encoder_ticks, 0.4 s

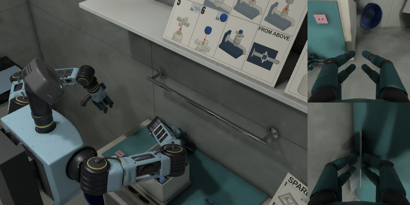R joints 77 22 -100 82 -139 61 79, 622 -70 40, 61 0 -79, -79 1 -61, 13, tips 18 -14 131, 19 15 131, -19 14 131, -19 -15 132. L joints 65 67 -59 129 70 -91 -33, 447 237 180, 34 0 -94, 1 100 0, 14, tips 19 15 131, 19 -15 131, -19 -15 131, -19 15 131. Torso joints 682. Camera -334 -983 1264, 53 60 -60, 72 -69 -5
2926,2301,906,2983,467,2736,2947,13,18,-14,131,19,15,131,-19,14,131,-19,-15,132,2784,2807,1374,3519,2845,1007,1675,14,19,15,131,19,-15,131,-19,-15,131,-19,15,131,682

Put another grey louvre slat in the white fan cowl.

2923,2299,905,2979,464,2734,2948,13,18,-15,131,19,15,131,-19,14,131,-19,-15,132,2784,2807,1374,3519,2845,1007,1675,14,19,16,131,19,-15,131,-19,-16,131,-19,15,131,682
